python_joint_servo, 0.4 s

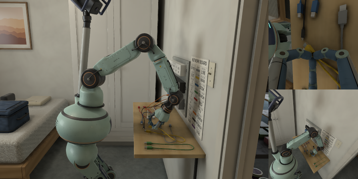R joints 31 44 104 16 58 6, 313 -150 833, -35 42 -84, 53 -64 -55, 5, tips 0 -13 130, 9 4 131, -9 3 131. Torso joints 285. Base. Camera -144 -1226 1344, 29 93 -23, 96 -30 1
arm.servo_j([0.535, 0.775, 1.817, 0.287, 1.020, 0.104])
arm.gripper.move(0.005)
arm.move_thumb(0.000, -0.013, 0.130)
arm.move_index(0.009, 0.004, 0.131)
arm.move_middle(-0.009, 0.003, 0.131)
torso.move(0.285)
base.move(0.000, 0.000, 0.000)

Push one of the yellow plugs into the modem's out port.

arm.servo_j([0.537, 0.742, 1.824, 0.281, 1.048, 0.111])
arm.gripper.move(0.000)
arm.move_thumb(0.000, -0.008, 0.129)
arm.move_index(-0.001, 0.000, 0.126)
arm.move_middle(0.001, -0.001, 0.126)
